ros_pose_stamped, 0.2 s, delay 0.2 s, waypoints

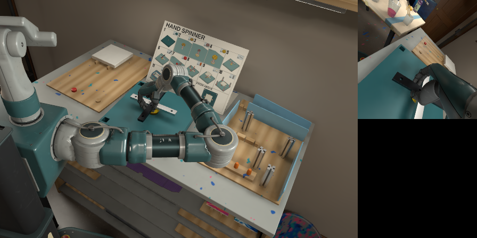R 442 -216 936, 7 -4 -100, 26 97 -2, 19, tips 16 29 124, 23 62 125, 7 62 125, -10 43 56, -22 42 51. Base. Camera -406 -443 1708, 72 9 -68, 20 -98 9
pose: {position: {x: 0.4422, y: -0.2159, z: 0.9362}, orientation: {x: 0.131, y: 0.991, z: -0.014, w: 0.037}}
gripper: {position: 0.0186}
thumb: {thumb_x: 0.0158, thumb_y: 0.0285, thumb_z: 0.1245}
index: {index_x: 0.0234, index_y: 0.0621, index_z: 0.1252}
middle: {middle_x: 0.0070, middle_y: 0.0623, middle_z: 0.1253}
ring: {ring_x: -0.0105, ring_y: 0.0428, ring_z: 0.0561}
little: {little_x: -0.0221, little_y: 0.0418, little_z: 0.0510}
base: {forward: 0.0000, left: 0.0000, turn_left: 0.000}

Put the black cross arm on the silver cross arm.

pose: {position: {x: 0.4417, y: -0.2164, z: 0.9350}, orientation: {x: 0.133, y: 0.990, z: -0.012, w: 0.034}}
gripper: {position: 0.0243}
thumb: {thumb_x: 0.0151, thumb_y: 0.0253, thumb_z: 0.1248}
index: {index_x: 0.0241, index_y: 0.0656, index_z: 0.1255}
middle: {middle_x: 0.0077, middle_y: 0.0649, middle_z: 0.1255}
ring: {ring_x: -0.0097, ring_y: 0.0422, ring_z: 0.0556}
little: {little_x: -0.0217, little_y: 0.0419, little_z: 0.0510}
base: {forward: -0.0003, left: -0.0006, turn_left: -0.001}
